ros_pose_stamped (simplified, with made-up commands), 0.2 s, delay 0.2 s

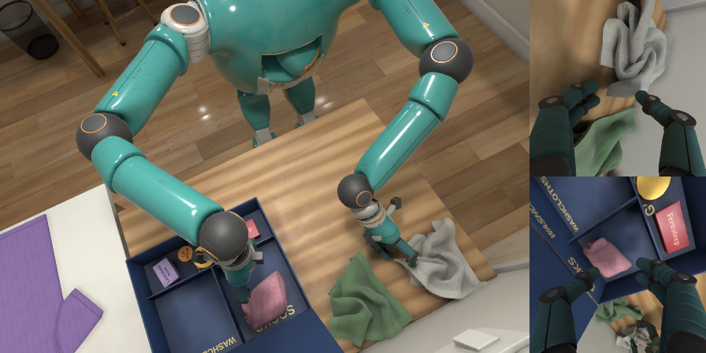R 618 -290 154, 13 -4 -99, -93 34 -13, 50, tips 0 -34 146, 12 33 147, -12 33 147. L 692 51 45, 60 31 -74, 65 35 67, 50, tips 0 34 146, 12 -33 147, -12 -33 147. Base. Camera 719 -216 852, -39 5 -92, 34 94 -9
right_pose: {position: {x: 0.6182, y: -0.2895, z: 0.1539}, orientation: {x: -0.573, y: 0.817, z: -0.053, w: 0.040}}
right_gripper: {position: 0.0505}
right_thumb: {thumb_x: 0.0000, thumb_y: -0.0343, thumb_z: 0.1456}
right_index: {index_x: 0.0115, index_y: 0.0333, index_z: 0.1468}
right_middle: {middle_x: -0.0115, middle_y: 0.0332, middle_z: 0.1465}
left_pose: {position: {x: 0.6918, y: 0.0507, z: 0.0448}, orientation: {x: 0.481, y: 0.799, z: 0.309, w: 0.187}}
left_gripper: {position: 0.0501}
left_thumb: {thumb_x: 0.0000, thumb_y: 0.0339, thumb_z: 0.1456}
left_index: {index_x: 0.0115, index_y: -0.0334, index_z: 0.1467}
left_middle: {middle_x: -0.0115, middle_y: -0.0332, middle_z: 0.1467}
base: {forward: 0.0000, left: 0.0000, turn_left: 0.000}

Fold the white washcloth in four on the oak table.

right_pose: {position: {x: 0.6181, y: -0.2894, z: 0.1538}, orientation: {x: -0.573, y: 0.817, z: -0.052, w: 0.040}}
right_gripper: {position: 0.0507}
right_thumb: {thumb_x: 0.0000, thumb_y: -0.0346, thumb_z: 0.1456}
right_index: {index_x: 0.0115, index_y: 0.0342, index_z: 0.1469}
right_middle: {middle_x: -0.0115, middle_y: 0.0331, middle_z: 0.1470}
left_pose: {position: {x: 0.7076, y: 0.0595, z: 0.0401}, orientation: {x: 0.482, y: 0.798, z: 0.310, w: 0.187}}
left_gripper: {position: 0.0499}
left_thumb: {thumb_x: 0.0000, thumb_y: 0.0338, thumb_z: 0.1456}
left_index: {index_x: 0.0115, index_y: -0.0336, index_z: 0.1467}
left_middle: {middle_x: -0.0115, middle_y: -0.0334, middle_z: 0.1466}
